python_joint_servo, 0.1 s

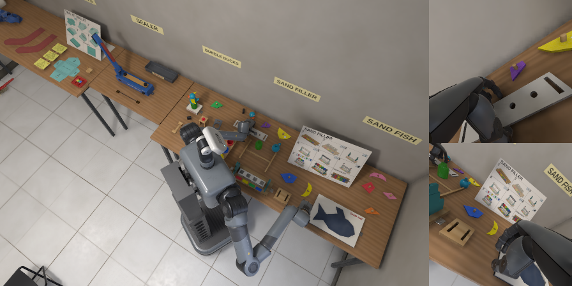R joints -23 52 2 126 52 -56 -3, 432 -358 151, -1 0 -100, 92 39 -1, 22, tips 17 27 123, 25 66 125, 6 66 125, -13 40 67. L joints 4 34 -33 90 -5 -63 78, 537 305 11, 1 -2 -100, -82 -58 0, 40, tips 17 -8 118, 27 -85 119, 6 -44 75, -13 -40 67. Torso joints 757. Base. Camera -134 -493 1798, 20 42 -89, 86 -50 -5
right.servo_j([-0.410, 0.915, 0.039, 2.202, 0.901, -0.971, -0.057])
right.gripper.move(0.022)
right.move_thumb(0.017, 0.027, 0.123)
right.move_index(0.025, 0.066, 0.125)
right.move_middle(0.006, 0.066, 0.125)
right.move_ring(-0.013, 0.040, 0.067)
left.servo_j([0.078, 0.590, -0.579, 1.576, -0.093, -1.101, 1.367])
left.gripper.move(0.040)
left.move_thumb(0.017, -0.008, 0.118)
left.move_index(0.027, -0.085, 0.119)
left.move_middle(0.006, -0.044, 0.075)
left.move_ring(-0.013, -0.040, 0.067)
torso.move(0.757)
base.move(0.000, 0.000, 0.000)

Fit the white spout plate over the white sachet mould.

right.servo_j([-0.408, 0.916, 0.038, 2.202, 0.900, -0.973, -0.056])
left.servo_j([0.079, 0.583, -0.586, 1.555, -0.103, -1.089, 1.375])
left.gripper.move(0.034)
left.move_thumb(0.018, -0.012, 0.111)
left.move_index(0.027, -0.080, 0.112)
left.move_middle(0.006, -0.044, 0.076)
left.move_ring(-0.013, -0.041, 0.067)
